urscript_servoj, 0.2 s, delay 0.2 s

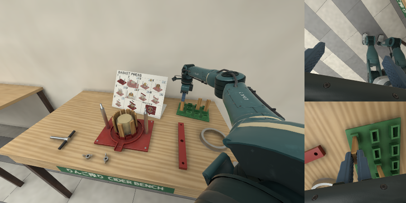R joints 91 57 -106 37 -78 82 -56, 508 -602 133, 0 0 -100, 57 -82 0, 9. L joints 129 67 -94 107 -64 115 37, 363 327 391, -1 -1 -100, -15 -99 1, 110. Torso joints 404. Base. Head -35 34. Camera 102 -51 551, 68 -48 -56, -58 -82 0
servoj([1.5967, 0.9884, -1.8478, 0.6392, -1.3530, 1.4292, -0.9742]) # right
rq_move(234) # right
servoj([2.2435, 1.1618, -1.6480, 1.8601, -1.1234, 2.0013, 0.6419]) # left
rq_move(0) # left
set_torso([0.404])
set_base([0.000, 0.000, 0.0000])
set_head([-0.6131, 0.5936])

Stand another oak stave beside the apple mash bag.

servoj([1.6542, 1.0018, -1.8481, 0.6679, -1.3770, 1.4765, -0.9570]) # right
rq_move(255) # right
servoj([2.2437, 1.1628, -1.6479, 1.8606, -1.1234, 2.0014, 0.6417]) # left
set_base([0.000, 0.000, -0.0002])
